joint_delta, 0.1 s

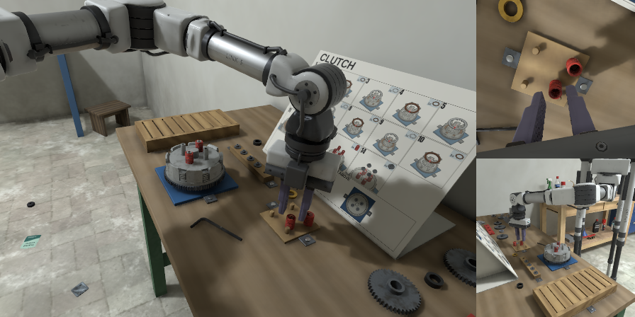R joints 10 95 98 101 -94 -81 -103, 493 -443 49, 0 1 -100, -13 -99 -1, 26. Torso joints 622. Base. Camera 71 -459 392, 83 25 -51, 31 -95 5

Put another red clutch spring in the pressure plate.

R503496516498508516499500
